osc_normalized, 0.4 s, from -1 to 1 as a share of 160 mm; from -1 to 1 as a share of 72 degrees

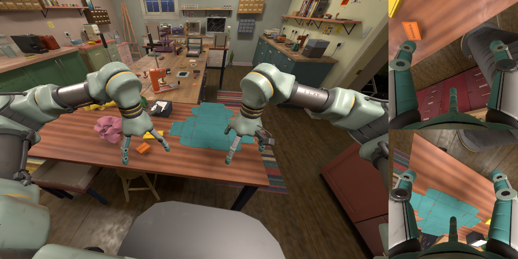R 440 -105 179, 0 0 -100, 0 100 0, 142, tips 0 -82 147, 71 41 147, -71 41 147. L 388 233 183, 0 0 -100, 0 -100 0, 142, tips 0 82 147, 71 -41 147, -71 -41 147. Base. Camera 108 13 553, 72 11 -68, 14 -99 0

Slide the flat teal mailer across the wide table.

[-0.002, 0.002, -0.270, 0.000, 0.000, 0.000, -1.00, 0.000, 0.000, 0.000, 0.000, 0.000, 0.000, 0.000, 0.000, 0.000, -0.002, 0.003, -0.275, 0.000, 0.000, 0.000, -1.00, 0.000, 0.000, 0.000, 0.000, 0.000, 0.000, 0.000, 0.000, 0.000, 0.000, 0.000, 0.000]
